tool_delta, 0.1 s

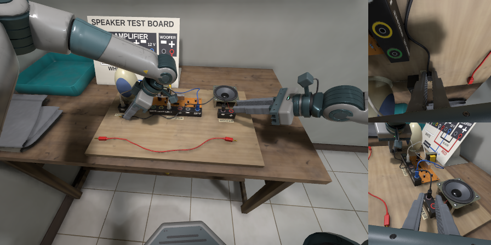R 196 390 405, -71 50 49, 56 0 83, 25. L -223 453 425, -64 77 1, -2 0 -100, 11. Camera 1289, 0 76 65, 100 0 0

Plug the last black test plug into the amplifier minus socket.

R499498490502487498502 L489502484498506497489
